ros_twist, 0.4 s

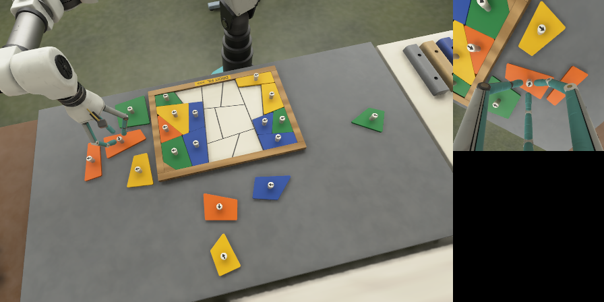R 263 -671 52, 0 1 -100, -31 -95 -1, 28, tips 0 -21 199, 18 11 199, -18 10 200. Base. Camera 743 -565 700, -33 20 -92, 58 81 -4

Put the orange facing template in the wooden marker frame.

twist: {linear: {x: 0.000, y: -0.002, z: -0.003}, angular: {x: 0.00, y: 0.00, z: 0.00}}
gripper: {position: 0.028}
thumb: {thumb_x: 0.000, thumb_y: 0.000, thumb_z: 0.000}
index: {index_x: 0.000, index_y: 0.000, index_z: 0.000}
middle: {middle_x: 0.000, middle_y: 0.000, middle_z: 0.000}
cmd_vel: {linear: {x: 0.000, y: 0.000}, angular: {z: 0.000}}
